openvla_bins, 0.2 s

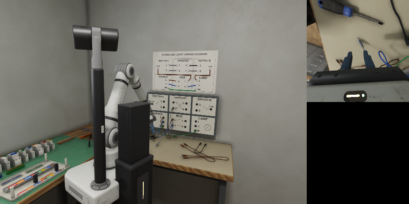R 3 226 1373, 29 95 -11, 2 11 99, 31. Base. Camera 556, 2 -99 -16

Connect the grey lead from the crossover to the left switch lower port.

123 152 128 106 87 129 73 128 128 128
